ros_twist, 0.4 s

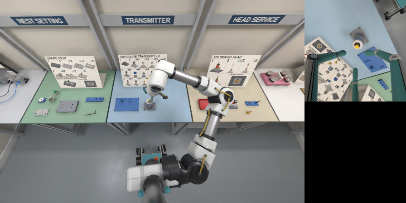R 516 -42 1094, 29 11 -95, -32 95 1, 59, tips 0 -36 200, 31 18 200, -31 18 200. Base. Camera 129 -13 1778, 44 -5 -90, -11 -99 0

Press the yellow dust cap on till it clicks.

twist: {linear: {x: -0.043, y: -0.017, z: 0.115}, angular: {x: 0.15, y: -0.48, z: 0.00}}
gripper: {position: 0.059}
thumb: {thumb_x: 0.000, thumb_y: 0.000, thumb_z: 0.000}
index: {index_x: 0.000, index_y: 0.000, index_z: 0.000}
middle: {middle_x: 0.000, middle_y: 0.000, middle_z: 0.000}
cmd_vel: {linear: {x: 0.000, y: 0.000}, angular: {z: 0.000}}
